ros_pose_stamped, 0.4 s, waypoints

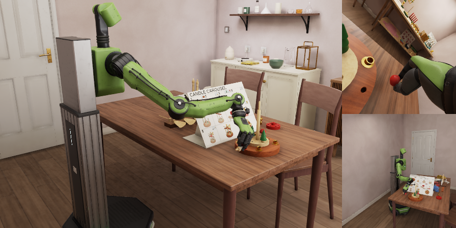R 403 -645 62, -28 4 -96, -19 -98 1, 2, tips 15 34 124, 16 58 126, 7 44 64, -10 42 57. Base. Camera -698 -1597 672, 56 77 -30, 80 -60 -2
pose: {position: {x: 0.4029, y: -0.6452, z: 0.0617}, orientation: {x: -0.986, y: 0.093, z: 0.141, w: 0.008}}
gripper: {position: 0.0024}
thumb: {thumb_x: 0.0154, thumb_y: 0.0335, thumb_z: 0.1244}
index: {index_x: 0.0162, index_y: 0.0578, index_z: 0.1259}
middle: {middle_x: 0.0066, middle_y: 0.0442, middle_z: 0.0645}
ring: {ring_x: -0.0098, ring_y: 0.0421, ring_z: 0.0573}
base: {forward: 0.0000, left: 0.0000, turn_left: 0.000}

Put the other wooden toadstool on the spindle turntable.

pose: {position: {x: 0.4025, y: -0.6451, z: 0.1022}, orientation: {x: -0.986, y: 0.093, z: 0.141, w: 0.008}}
gripper: {position: 0.0000}
thumb: {thumb_x: 0.0162, thumb_y: 0.0407, thumb_z: 0.1224}
index: {index_x: 0.0172, index_y: 0.0504, index_z: 0.1237}
middle: {middle_x: 0.0065, middle_y: 0.0441, middle_z: 0.0643}
ring: {ring_x: -0.0098, ring_y: 0.0422, ring_z: 0.0572}
base: {forward: 0.0001, left: 0.0000, turn_left: 0.000}
